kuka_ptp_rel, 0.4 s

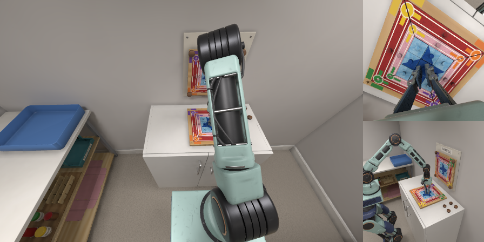R joints -11 48 -26 100 31 39 102, 533 -74 840, 1 0 -100, -72 70 -1, 12. Torso joints 378. Base. Camera -4 133 1509, 63 -1 -77, -2 -100 0

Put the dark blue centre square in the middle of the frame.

PTP_REL {A1 0.16, A2 -0.34, A3 0.02, A4 0.01, A5 -0.04, A6 0.36, A7 -0.12}
GRIP(26.6)
